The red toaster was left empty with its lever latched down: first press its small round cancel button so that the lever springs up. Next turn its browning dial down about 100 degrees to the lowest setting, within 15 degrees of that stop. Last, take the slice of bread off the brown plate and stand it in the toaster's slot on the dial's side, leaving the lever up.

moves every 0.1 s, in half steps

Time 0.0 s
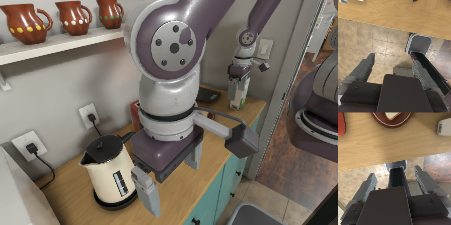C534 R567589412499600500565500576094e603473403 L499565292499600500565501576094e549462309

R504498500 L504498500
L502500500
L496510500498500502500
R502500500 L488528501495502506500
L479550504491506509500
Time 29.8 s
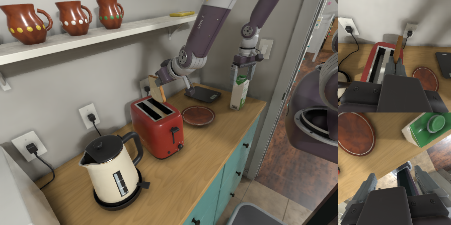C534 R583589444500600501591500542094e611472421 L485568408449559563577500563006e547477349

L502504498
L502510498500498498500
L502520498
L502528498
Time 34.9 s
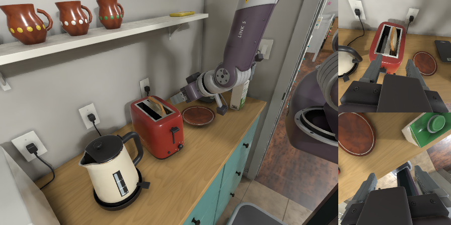C534 R583589444500600501591500542094e611472421 L505572383448559562577500564060e554473337

hold
hold
hold
hold
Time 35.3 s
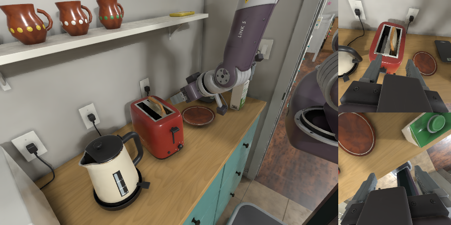C534 R583589444500600501591500542094e611472421 L505572383448559562577500564060e554472337

done
